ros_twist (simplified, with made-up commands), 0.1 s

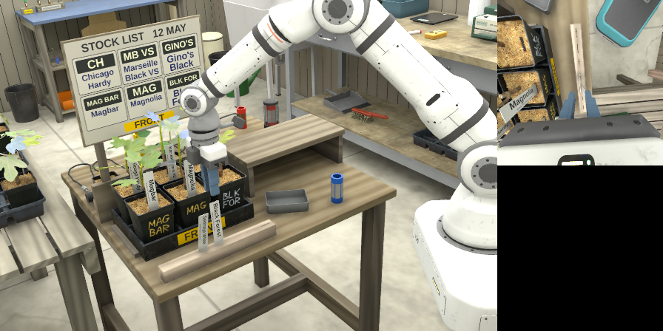R 619 -180 192, -2 2 -100, -57 82 3, 18. Base. Camera 446 947 822, 7 -89 -45, -100 -4 -7

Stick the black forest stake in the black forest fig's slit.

twist: {linear: {x: 0.001, y: 0.001, z: -0.054}, angular: {x: 0.00, y: 0.00, z: 0.00}}
gripper: {position: 0.018}
cmd_vel: {linear: {x: 0.000, y: 0.000}, angular: {z: 0.00}}
